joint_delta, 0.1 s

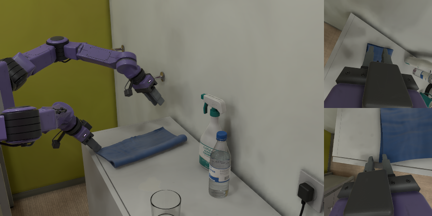R joints 92 -22 69 85 41 61 -125, 346 293 22, 36 46 -81, 79 -61 1, 26. L joints 136 83 42 106 47 73 -114, 556 487 145, 53 23 -82, 75 -58 32, 26. Torso joints 757. Camera 851 -867 725, -18 90 -40, 98 20 -1

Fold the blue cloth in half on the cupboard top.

R529510528516528516481499 L501501500501499501499500
